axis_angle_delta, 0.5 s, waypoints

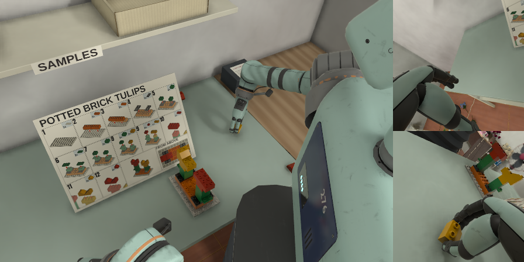R 165 -529 791, 0 0 -100, 34 94 0, 26, tips 13 19 104, 20 57 105, 6 58 105. L 386 122 1053, 0 0 -100, -100 0 0, 81, tips 13 10 103, 18 -89 104, 3 -90 105. Base. Camera 226 253 1630, 7 -66 -75, -99 -16 4

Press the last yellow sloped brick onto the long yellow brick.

right position: 2.6 5.1 8.4; rotation: 0.01 0.00 -1.00 9.1; gripper: 1.1; thumb: 0.2 2.5 -0.8; index: -0.2 -1.4 -0.4; middle: -0.1 -1.1 -0.4
left position: -0.1 0.0 0.0
base: 0.0 0.0 0.0
